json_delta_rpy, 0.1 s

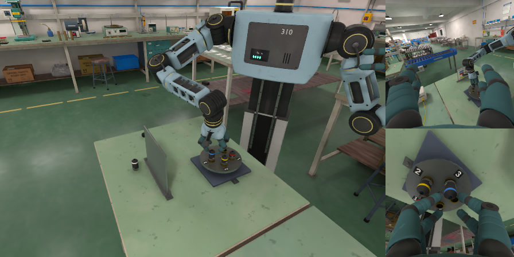R 319 -114 102, -30 -4 -95, 13 -99 0, 28, tips 18 -22 131, 19 22 131, -19 22 131, -19 -22 131. L 310 290 476, 49 -87 -7, -87 -48 -16, 112, tips 19 66 131, 19 -66 131, -19 -66 131, -19 66 131. Base. Camera 975 134 596, -76 -40 -51, -47 88 2

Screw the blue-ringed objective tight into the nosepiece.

{"right": {"position": {"x": 1.9, "y": -2.9, "z": -0.1}, "rotation": {"roll": 0.0, "pitch": 0.0, "yaw": 12.2}}}
